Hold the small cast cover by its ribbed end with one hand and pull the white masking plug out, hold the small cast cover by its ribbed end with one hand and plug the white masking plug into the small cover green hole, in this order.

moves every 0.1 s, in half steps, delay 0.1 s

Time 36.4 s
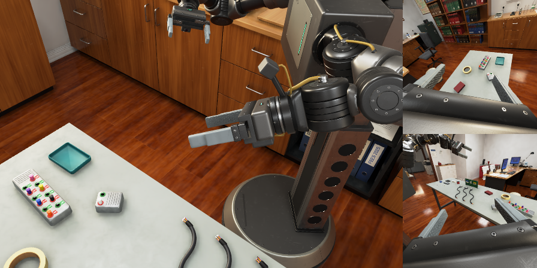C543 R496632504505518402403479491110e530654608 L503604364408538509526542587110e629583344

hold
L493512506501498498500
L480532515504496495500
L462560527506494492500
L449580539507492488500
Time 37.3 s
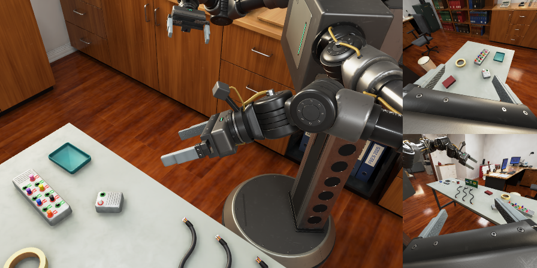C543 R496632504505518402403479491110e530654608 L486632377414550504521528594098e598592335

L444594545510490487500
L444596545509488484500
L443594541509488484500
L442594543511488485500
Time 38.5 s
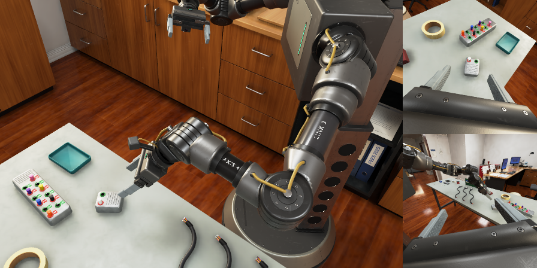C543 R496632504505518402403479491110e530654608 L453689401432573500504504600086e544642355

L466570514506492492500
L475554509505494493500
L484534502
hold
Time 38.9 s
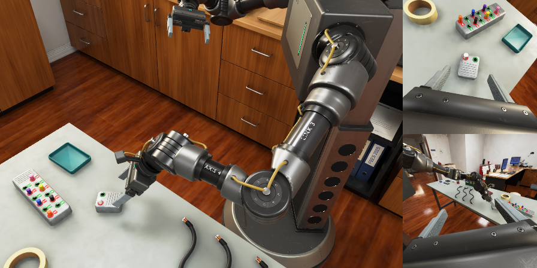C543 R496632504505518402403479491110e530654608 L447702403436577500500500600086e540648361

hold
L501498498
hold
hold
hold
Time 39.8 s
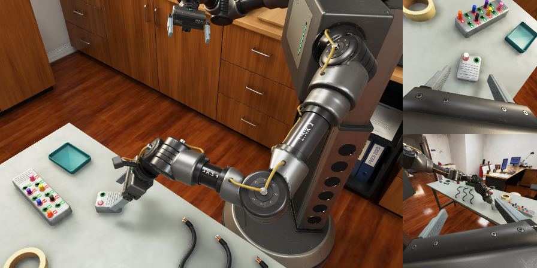C543 R496632504505518402403479491110e530654608 L444709403436577500500500600086e540650363

L485538500
L491524501502498501460
L497512501502500501460
L499506502500500500460
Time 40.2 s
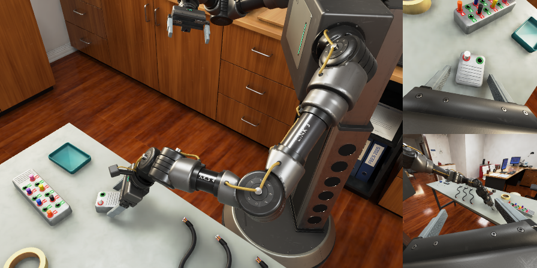C543 R496632504505518402403479491110e530654608 L442713403436577500500500600063e539653365

L500502500500500500460
L499502502500500500460
L500502500500500500490
L500502500500500500490
L500502500500500500490
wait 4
R497506488504502500500 L501486503500506500500
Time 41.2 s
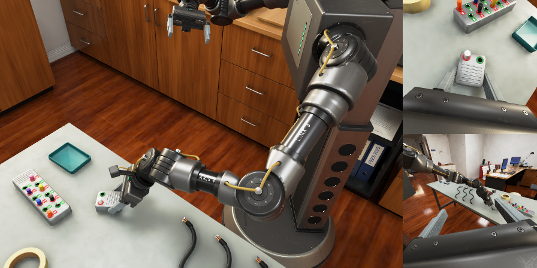C543 R496632504505519402403479491110e530654608 L442714403436577500500500600058e539653365

R491514475510504498500 L503468503500512500500
R488522456515506496500 L509440510500520500500
R483532443520508493460 L521426518500526500500
R481538429525510491460 L538418534500534500500
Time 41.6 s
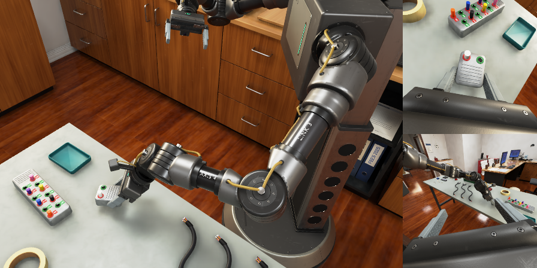C543 R493637494502530405402484493105e524652602 L445702406436577510515500599058e540648361

R477544421530512491460 L554418547500538500500
R477548416532512492460 L569428562500542500500
R478550419532512492460 L577444568500542500500
R478550419530514491461e451452420 L586456574501542498500
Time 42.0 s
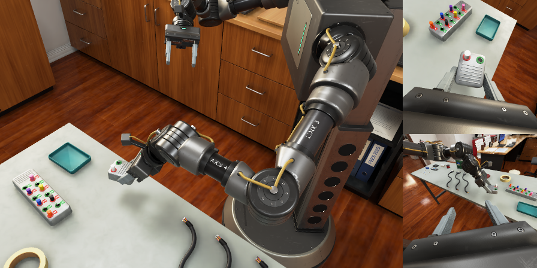C543 R489647477497550413400491498047e513646586 L460688419442577527543501590058e542641355

R478552419530514491500e455446418 L590466574501540498500
R479552421532514492500e461448407 L591476576503540499500
R480554424532512492500e466442407 L590482575502540501500
R483552432528512490500e474446413 L584488569500538500500
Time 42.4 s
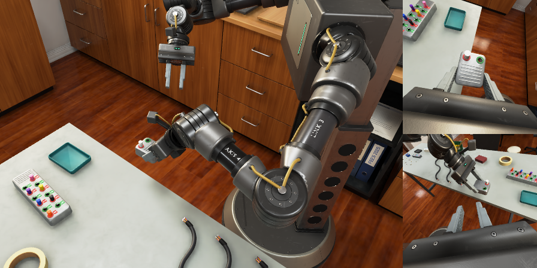C543 R485657462494566425400496505030e505635568 L476684432450576541564500577058e544639353

R485548444525510493500 L574492560500534500500
R491540459519508495500 L559494549501526498500
R495532472514506497500 L544496539501520498500
R497516486507504499500 L524498521
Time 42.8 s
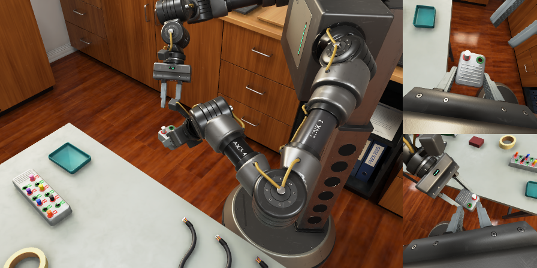C543 R483666453493576435401500510030e503629554 L488683442459577549577500564058e543639354

R498506495503502499500 L509498508
R500500500
hold
hold
hold
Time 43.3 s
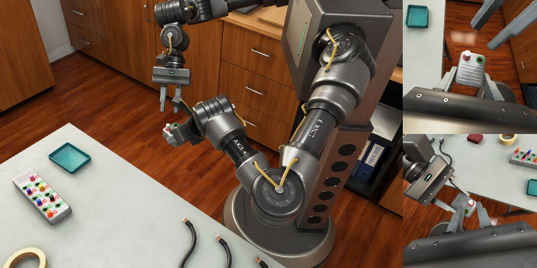C543 R483666452493577436401500511030e503629552 L489683443460577550578500563058e543639354

hold
R499514493
R496530483
R496540474
R497540471
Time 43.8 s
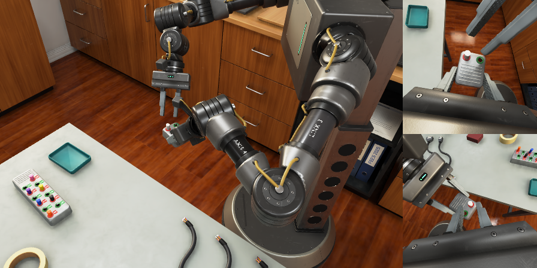C543 R482672448493577436401500511030e504631550 L489683443460577550578500563058e543639354

R498532475
R500524485
R499512491498500499500
R501504498
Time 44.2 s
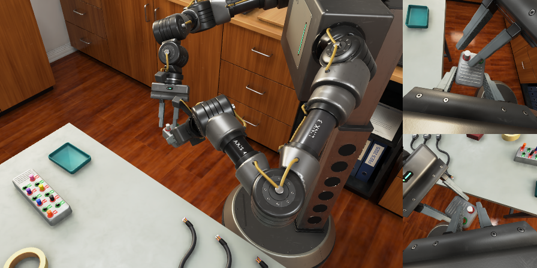C543 R482677445493577436401500511030e505634546 L489683443460577550578500563058e543639354

R499500502500500500500
R499498502500500500470
R500498500
hold
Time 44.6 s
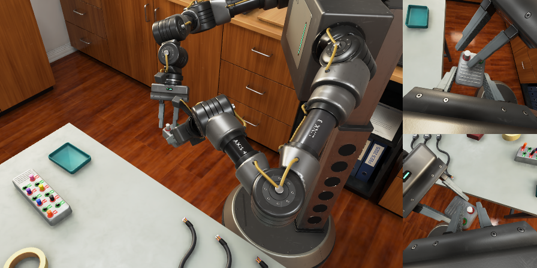C543 R481677445494576436401501511016e505634546 L489683443460577550578500563058e543639354

hold
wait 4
R500496500
R500492500
R500490500
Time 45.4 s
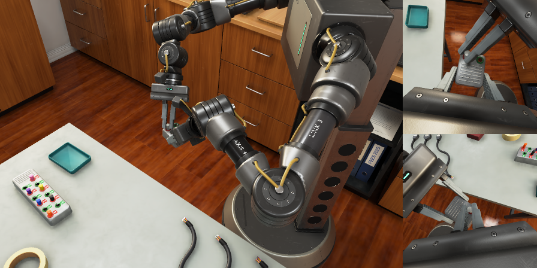C543 R481676445494576436401501511010e505633546 L489683443460577550578500563058e543639354

R502488501 L502502501
R502488501 L502504501500502500500
R500488500
R500488500
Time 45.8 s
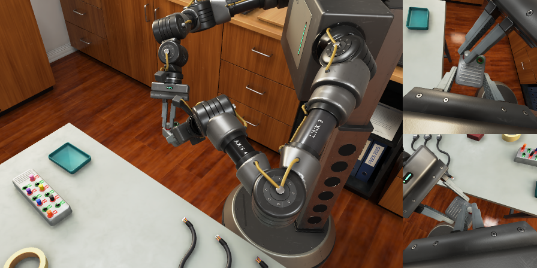C543 R482675445493577436401500511010e505632546 L489682443459576551578500562058e544639354

R500488500
R499488502
R500492504
R501486503
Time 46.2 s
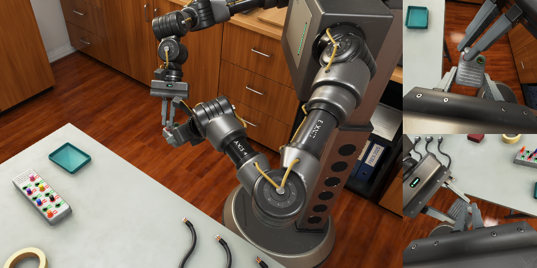C543 R481673445494576436401501511010e504631546 L489683443460576551578500562058e544639354

R502482501
R507484503
R516490509
R525496517
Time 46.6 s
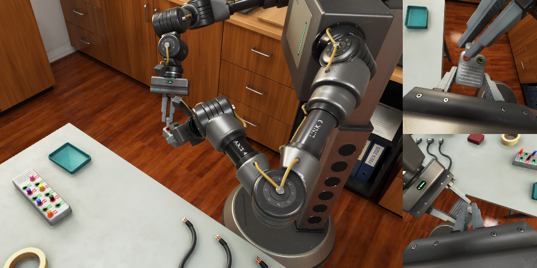C543 R483670446493576436401500511010e504630547 L489683443460576551578500562058e544639354

R530500522
R523504518
R512506512
hold
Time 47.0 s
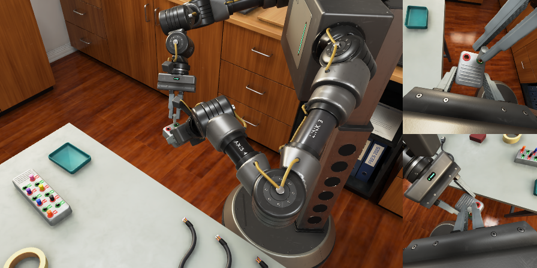C543 R487670449493576436401500511010e504632551 L489683443460576551578500562058e544639354

R504502502
hold
hold
R500500500
hold
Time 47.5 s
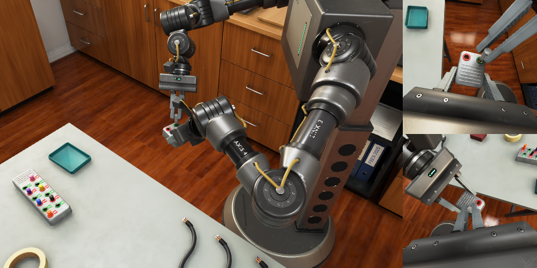C543 R488671449494576436401501511010e504633551 L489683443460576551578500562058e544639354

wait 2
R500502500
R499506502
R499510502
R499512502
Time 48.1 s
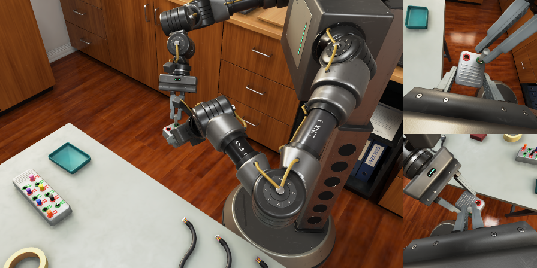C543 R487671449494576436401501511010e504633551 L489683443460576551578500562058e544639354

R502514501
R502514501
hold
hold
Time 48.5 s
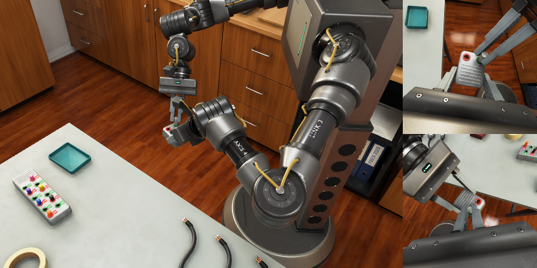C543 R488674450494576436401501511010e505635552 L489683443460576551578500562058e544639354

hold
R500500500500500500516
hold
hold
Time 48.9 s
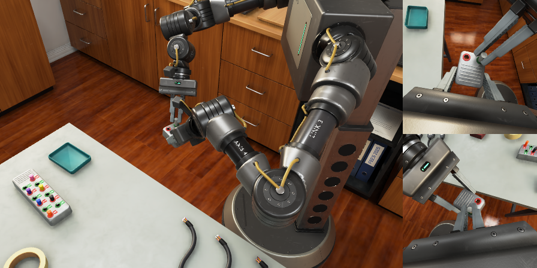C543 R487674449494576436401501511026e505635552 L489683443460576551578500562058e544639354

hold
R502496510499500497510
R504490526496504489500
R502488536490508478520
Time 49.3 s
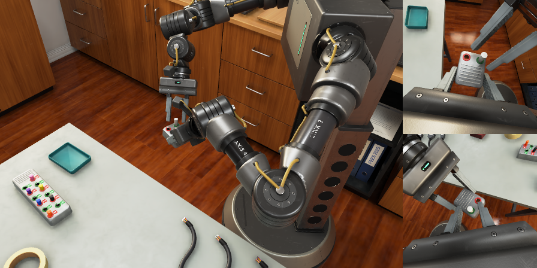C543 R488673452495576435401504512036e505635554 L489683443460576551578500562058e544639354

R500492535484512465500
R497500532478516449526
R497508527473520436500
R496512520469522430500
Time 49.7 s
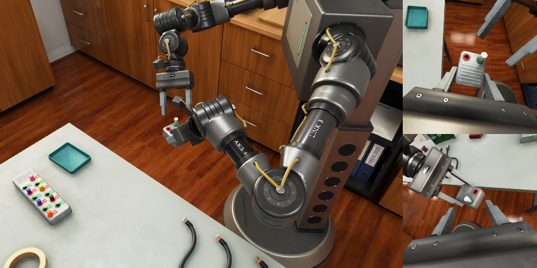C543 R488673458511565424410538519076e508643562 L489683443460576551578500562058e544639354

R496516515467524429500e537574516
R498518510467524429500
R498520504467524429500
R499518497469524430500
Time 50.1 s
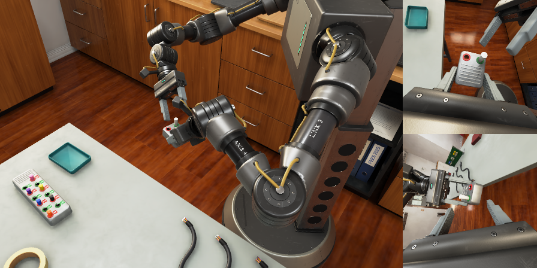C543 R487677460523532408450585517076e516657565 L489683443460576551578500562058e544639354

R499518493468524428500
R500514489470522433500
R502512486472520438500
R504506476480514456500
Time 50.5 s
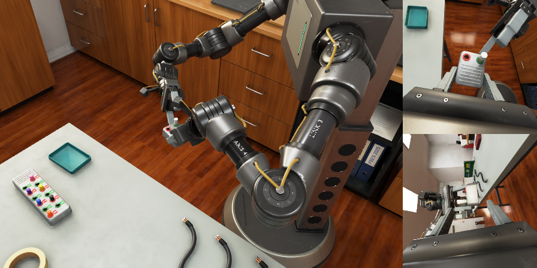C543 R487680458517503402496600502076e526670561 L489683443460576551578500562058e544639354

R507502459
R508498451498502495500
R507500459
R504500476500502500465
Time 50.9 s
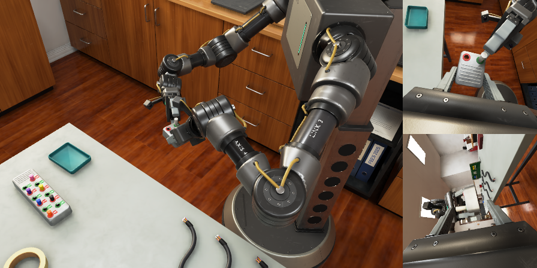C543 R488680450516500401501600500076e528673555 L489683443460576551578500562058e544639354

R503498488
hold
hold
hold
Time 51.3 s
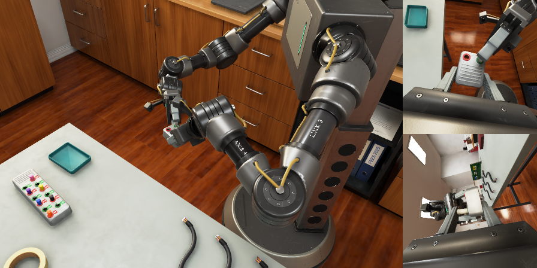C543 R488680449515499401501600499047e528673554 L489683443461576551579499562058e544639354

hold
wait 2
R500500500500500500506
hold
R500500500502500501522
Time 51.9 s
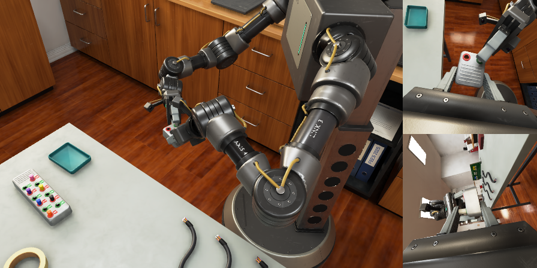C543 R488680449515499401500600499046e528673554 L489683443460576551579500562058e544639354

R501500503
hold
hold
hold
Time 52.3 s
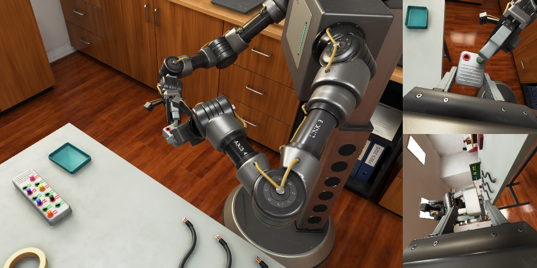C543 R488680449515500401500600500068e528673554 L489683443460576551578500562058e544639354

R497500516
R496500535
R496500559
R500500576 L496498498500498500500
R503500584 L479500482500490500500
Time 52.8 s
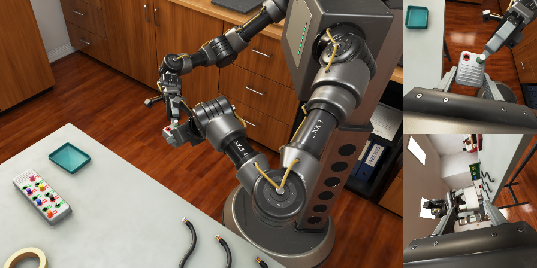C543 R487680459515500401500600500068e529674562 L489683443460576551578500562058e544639354

R507500579e517510553 L455500463500478500500
R507498564498498499500e515508541 L428504441500468500500
R507498549 L407508423500460500500
R506500527 L400514418499456502500
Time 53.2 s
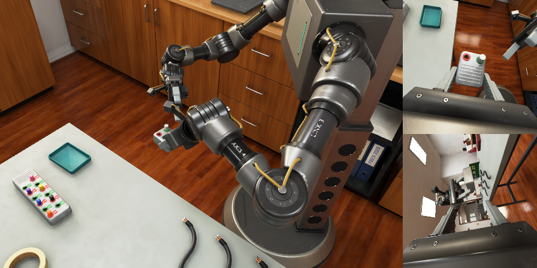C543 R489680472515500401500600500068e533676572 L478684434453577543567499574058e544639353

L400520418499454502500
L402530419499454502500
L405540418500454500500
L412558425500454500500
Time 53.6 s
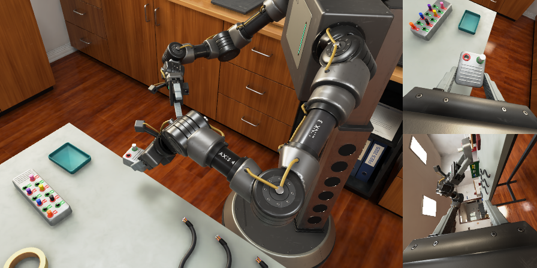C543 R489680475515499401500600499068e533676573 L458689417441577526540499592058e542641356

L425570435499454502500
L447580451497460501500
L465578465499466502500
L484566482499474502500
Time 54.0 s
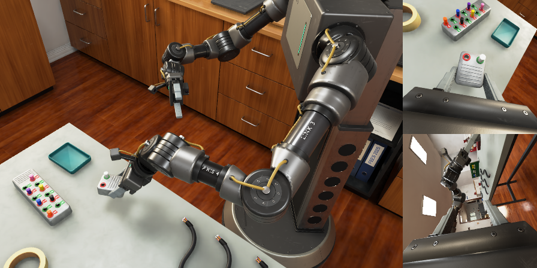C543 R489680475515499401500600499068e533676573 L444704405437577508512499599058e539649362

L494548493499480502500
L500532500
L500520500500496500528
hold
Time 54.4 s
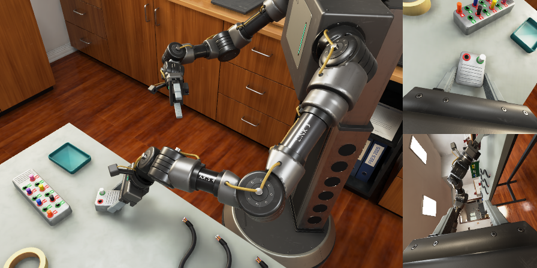C543 R489680474516499401500600499068e533676573 L442714403436577500500500600058e539653365

L501502503
hold
hold
L500500500
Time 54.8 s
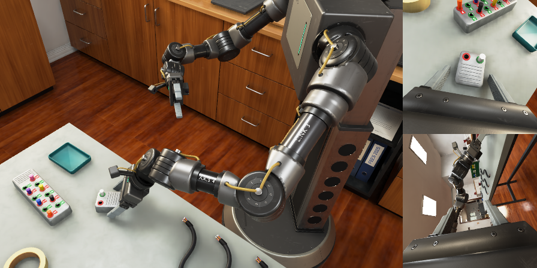C543 R489680475516499401500600499068e533676573 L442714403436577500500500600086e539653365

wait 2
L504478500
L511454500
L522430501
L534418502
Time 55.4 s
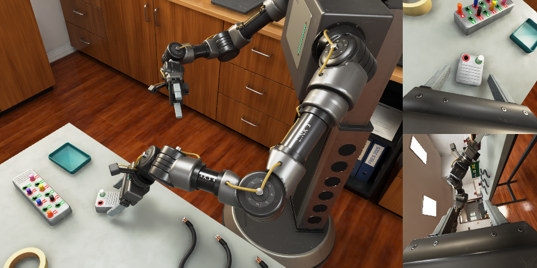C543 R489680474516499401500600499068e533676573 L444708403436577500500499600086e540650363

L540412502
L545416502
L543432501
L539448501
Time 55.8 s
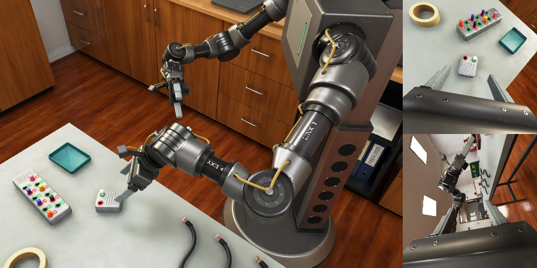C543 R489680475516499401500600499068e533676573 L453690404435576500500500600086e541643358

L523470501
hold
hold
hold
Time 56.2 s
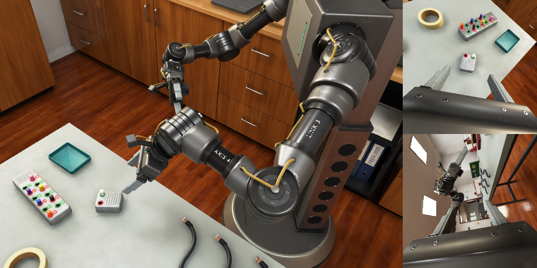C543 R489680474516499401500600499068e533676573 L456686404436577500500500600086e540641357

hold
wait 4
L500498500
hold
hold
